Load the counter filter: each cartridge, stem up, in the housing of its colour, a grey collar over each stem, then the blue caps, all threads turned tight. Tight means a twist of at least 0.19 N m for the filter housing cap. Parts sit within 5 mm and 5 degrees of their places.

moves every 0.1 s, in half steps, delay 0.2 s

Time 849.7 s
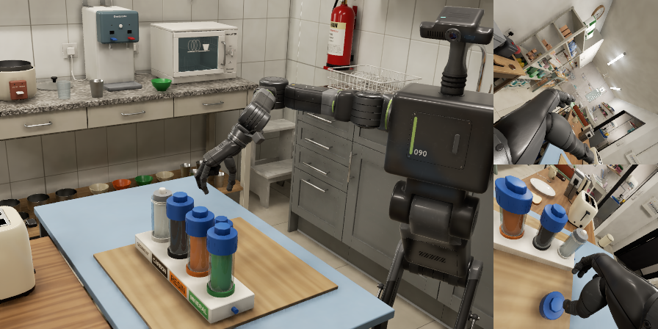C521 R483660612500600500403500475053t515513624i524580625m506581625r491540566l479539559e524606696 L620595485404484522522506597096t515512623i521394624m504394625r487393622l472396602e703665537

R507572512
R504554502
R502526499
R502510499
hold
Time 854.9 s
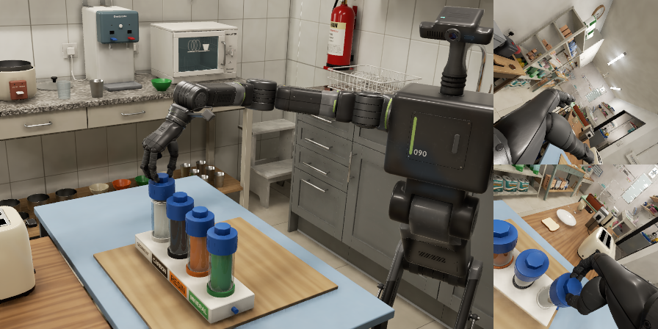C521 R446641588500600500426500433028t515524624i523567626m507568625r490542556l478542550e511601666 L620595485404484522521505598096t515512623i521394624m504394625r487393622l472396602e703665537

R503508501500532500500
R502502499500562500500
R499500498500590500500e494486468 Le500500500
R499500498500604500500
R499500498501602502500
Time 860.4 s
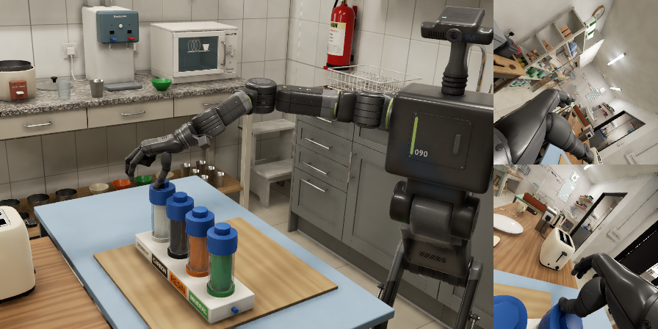C521 R434641584463592490410461478047t527515624i524577626m507578625r490541566l479539560e511602665 L621595484404484522521505598096t515512623i521394624m504394625r487393622l472396602e704665538

R522510555503490501500t485492500
R536508546503490501500t482485501
R546508525502488499500t485478501
R549502500500488500500t491483500
R543504483502490499500t493484499
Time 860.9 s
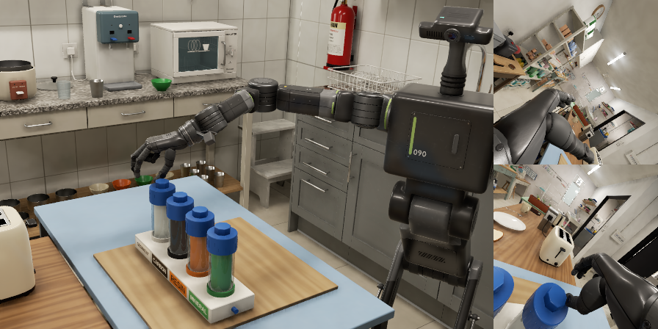C521 R439642594463592487412461472041t514521624i524577626m507578625r490541566l479539560e514604678 L620595485404484522522506597096t515512623i521394624m504394625r487393622l472396602e703665538

R536504471503490501500
R524504474505492492500t501487500
R510504482507494481500t505488501
R498506489512498469500t508491501
R493500493514500465500t507503501
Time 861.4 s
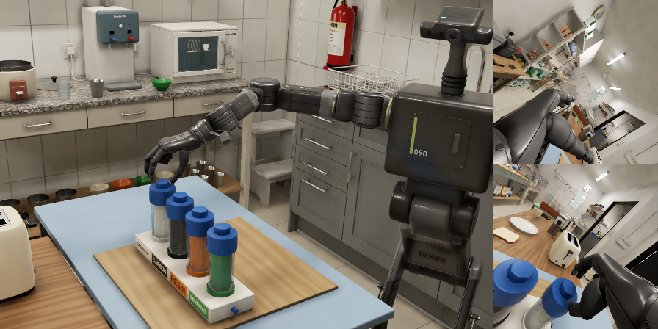C521 R446643589469594488413466465056t508507624i524577626m507578625r490541566l479539560e514604677 L620595485404484522522505598096t515512623i521394624m504394625r487393622l472396602e703665537

R494502494515500463500t505509501e487478452 Le500500500
R495502496515500463500t503511500
R496500498512500469500t501508500
R499500498507500484500
hold
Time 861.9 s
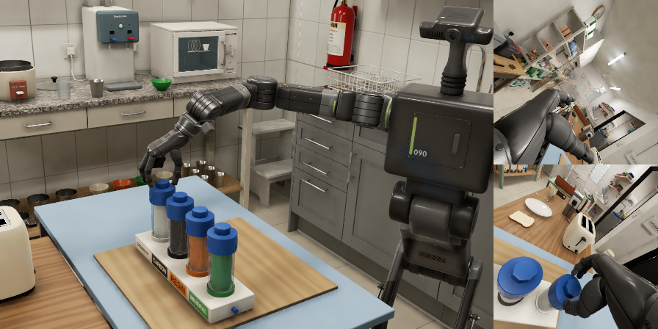C521 R446644588498600499407498462048t515514624i524577626m507578625r490541566l479539560e511599665 L620595485404484522521505598096t515512623i521394624m504394625r487393622l472396602e703665537

R504496502
hold
hold
hold
hold
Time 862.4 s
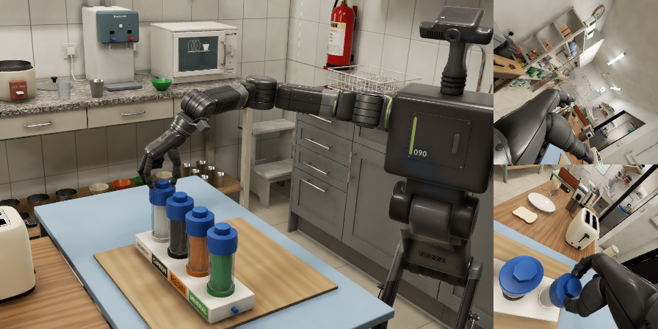C521 R446644588500600500407500462046t515516624i524577626m507578625r490541566l479539560e511599664 L620595485404484522521505598096t515512623i521394624m504394625r487393622l472396602e703665537

R501498502500502500500t500504500i500494500m499495500
R502498503500504500500
R502496503500506500500t500504500i500494500m500495500
R504496502t500504500i500494500m500495500
R503496501500504500500t500504500i500494500m500495500
Rt500505500i500493500m500495500
Rt500500499i500499499m500495500
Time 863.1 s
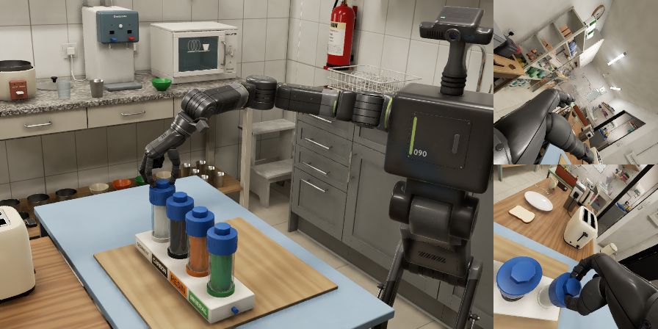C521 R446644589500600500406500466034t515521625i524568626m506570625r490541566l479539560e511599664 L620595485404484522521505598096t515512623i521394624m504394625r487393622l472396602e703665537

R504498500500502500500m500495500
R504498500500510500500t501510498i499493498m500497499r500500499l500500499
R504498500500520500500t502524495i498485497m500492497r500500497l500500498
R503496501501526502500t504535488i497480494m499486493l501500497
R503496501501530502500t504529492i498483495m499488495r500500497
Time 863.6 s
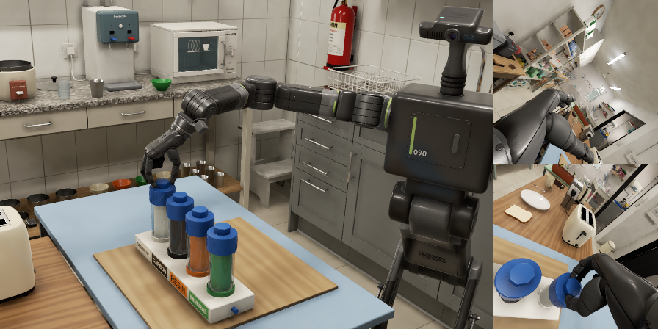C521 R446644589500600500404500472030t514522624i524567626m506567625r490541565l479539559e511599663 L620595485404484522521505598096t515512623i521394624m504394625r487393622l472396602e703665537

R501498502500532500500t506531490i497482494m499486494r500500497l501501497
R501496502500534500500t508535488i497480493m500485493
R502496503500534500500t509538485i496479492m500483492r500500497l500500498
R502496503500532500500t510538485r499500497l500500498
R504496502500532500500t511538485l500500498
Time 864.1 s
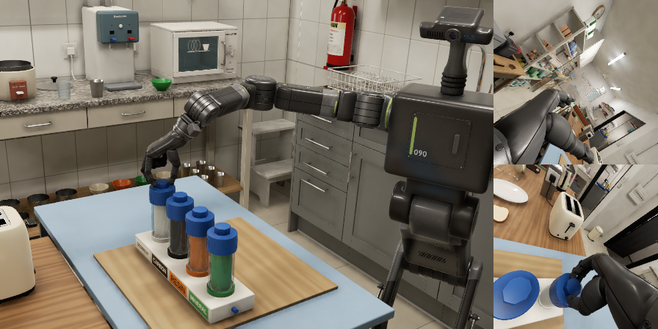C521 R446644589500600500400500498028t510523624i525565626m507567625r491541561l479540555e510598658 L620595484404484522521505598096t515512623i521394624m504394625r487393622l472396602e703665537

R504496502501532502500t512538485r500501497l500501498e499488472
R502496503501526502500
R502496503500518500500
R502496503500512500500t515538485m498482492r500501498l500501499
R502496503500512500500
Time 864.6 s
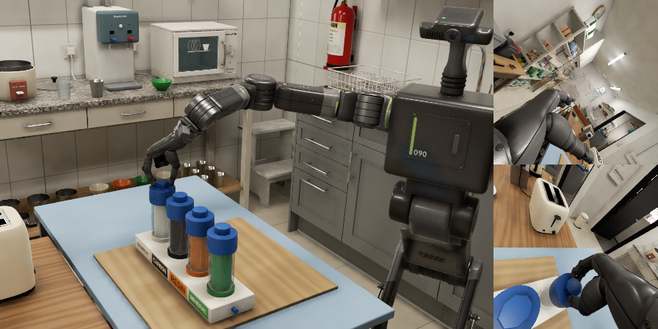C521 R446644589500600500402500520028t509523624i525565626m507567625r490541557l479540552e510596653 L620595484404484522521505598096t515512623i521394624m504394625r487393622l472396602e703665537

R502496503500512500500
R503496501500498500500
Rt516538484r499501500l500501499
hold
hold
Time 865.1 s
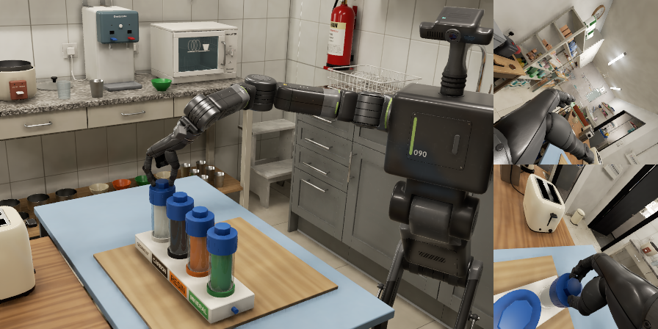C521 R446644589500600500402500522028t511523624i525565626m506567625r490542556l478542551e510597653 L620595484404484522522505598096t515512623i521394624m504394625r487393622l472396602e703665537

hold
Rt512530491i496483495m499486495
R503494501t504510498i499494498m500495498
Rt500499500i500501500m500501500
Rt500499500i500501500m500501500
Rt501499500i500502500m500502500
R503492501t501499500i500502500m500502500
R503484501t502496500i500507500m500505500r500499501l500499501
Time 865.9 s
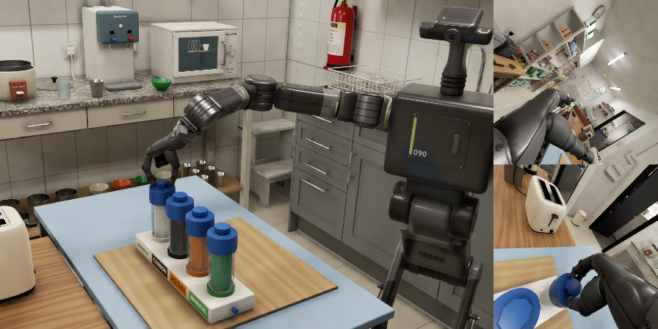C521 R446644589500600500403500522033t511520624i526568626m506569625r490543556l478542551e510596653 L620595484404484522522505598096t515512623i521394624m504394625r487393622l472396602e703665537

R503468501t503491500i499512500m500510500r500500503l501497503
R506446501i499512499m500511500r500499504l500499503
R509426504t502495500i499507499m500507500r500497504l501498505
R524412509r500498506l500500504
R540412515t501500500i499500500
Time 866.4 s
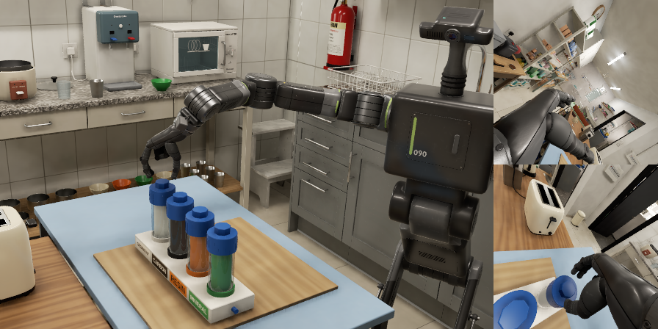C521 R446635589500600500403500523053t514512624i525580625m507581625r490541560l478540554e510594652 L620595484404484522522505598096t515512623i521394624m504394625r487393622l472396602e703665537

R553424521t501501500i499500500l500500502e506476529
R560442524r500500502l501500502
R552458519r500500502
R537470515
R519486507l500499501
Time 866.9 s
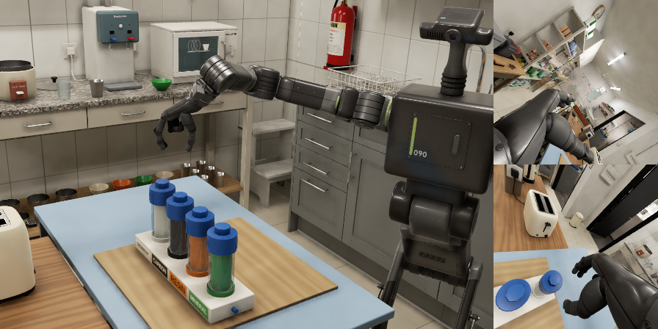C521 R457618593499600499403499523053t515513624i524581625m507581625r490540565l479540559e511590659 L620595485404484522522505598096t515512623i521394624m504394625r487393622l472396602e703666537

R509494504
hold
hold
hold
hold
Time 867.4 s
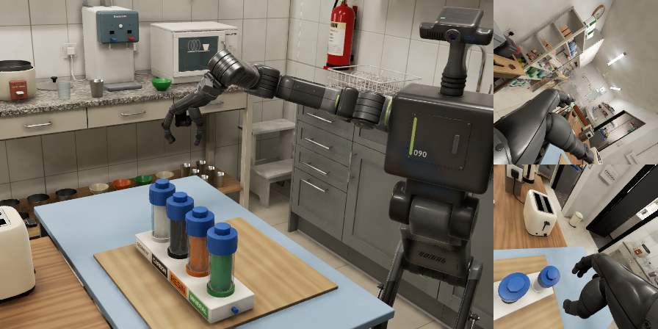C521 R460616594500600500403500523053t515513624i524581625m507581625r490540566l478539560e511590660 L620595485404484522521505598096t515512623i521394624m504394625r487393622l472396602e703666537

hold
hold
hold
hold
hold
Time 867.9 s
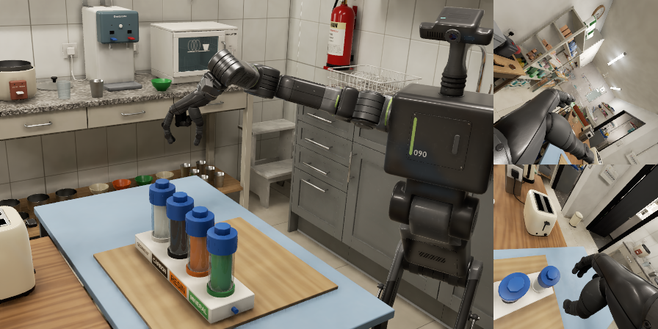C521 R460616594500600500403500523053t515513624i524581625m507581625r490540566l478539560e511590660 L620595485404484522521505598096t515512623i521394624m504394625r487393622l472396602e703666537

done
